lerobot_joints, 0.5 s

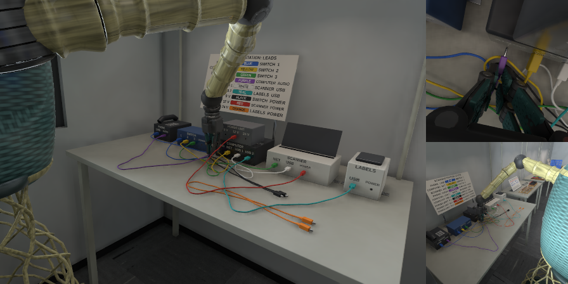R joints 106 20 45 92 -79 -48 60, 806 -62 829, 11 1 -99, 6 -100 -1, 9. Torso joints 684. Base. Camera -68 -806 1188, 73 62 -27, 66 -75 4
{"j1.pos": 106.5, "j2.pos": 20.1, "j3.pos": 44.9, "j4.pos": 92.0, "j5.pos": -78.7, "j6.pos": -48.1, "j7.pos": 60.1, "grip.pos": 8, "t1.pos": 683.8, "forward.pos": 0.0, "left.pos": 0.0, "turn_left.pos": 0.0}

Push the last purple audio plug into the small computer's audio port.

{"j1.pos": 106.4, "j2.pos": 19.9, "j3.pos": 44.7, "j4.pos": 91.4, "j5.pos": -78.9, "j6.pos": -47.8, "j7.pos": 59.9, "grip.pos": 0, "t1.pos": 683.8, "forward.pos": 0.0, "left.pos": 0.0, "turn_left.pos": 0.0}
